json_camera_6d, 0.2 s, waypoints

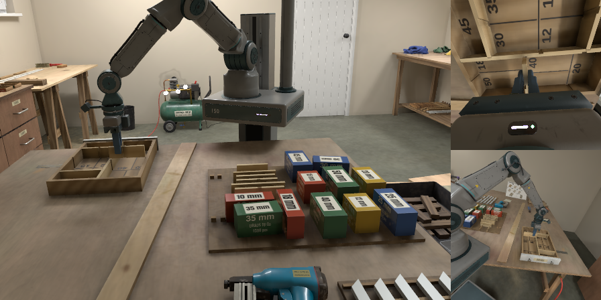R -353 -2 1236, 3 94 33, -6 -33 94, 8. Base. Camera 485, -3 -94 -34
{"arm": {"position": [-0.353, -0.002, 1.236], "rotation": [-0.998, 0.045, -0.044, -0.057, -0.332, 0.942], "gripper": 0.008}, "base": [0.000, 0.000, 0.000]}

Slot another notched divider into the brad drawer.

{"arm": {"position": [-0.352, 0.002, 1.237], "rotation": [-0.998, 0.045, -0.044, -0.056, -0.331, 0.942], "gripper": 0.000}, "base": [0.000, 0.000, 0.000]}
